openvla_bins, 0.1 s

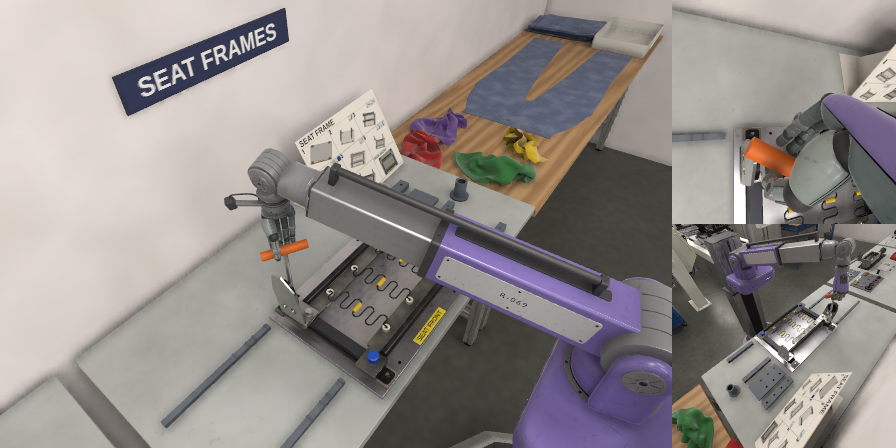R -135 61 1017, 13 95 29, -18 -26 95, 35, tips 15 23 122, 21 72 123, 4 72 123, -12 72 120, -27 75 108. Base. Camera 999, -4 -73 -68

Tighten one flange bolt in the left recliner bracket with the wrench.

128 126 130 130 157 156 95 128 128 128 128 128 128 128 128 128 128 128 128 128 128 128 128 128 128
